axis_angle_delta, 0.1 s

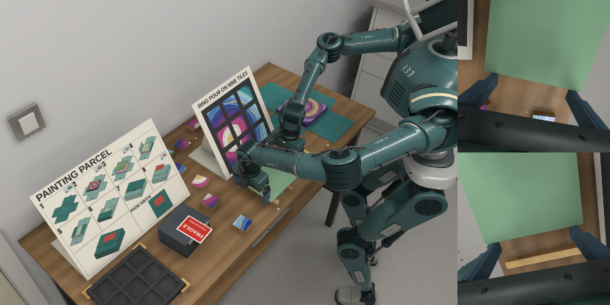R 435 145 56, 6 11 -99, 88 -47 0, 110. L 514 297 55, -4 -13 -99, -89 46 -2, 110. Base. Camera 367 1168 1129, 17 -68 -71, -97 -25 0

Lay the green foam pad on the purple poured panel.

right position: -0.1 -0.9 0.0; rotation: 0.85 -0.28 -0.45 0.6
left position: -0.3 -1.3 0.0; rotation: -0.88 0.45 0.15 0.6
base: 0.0 0.0 0.0
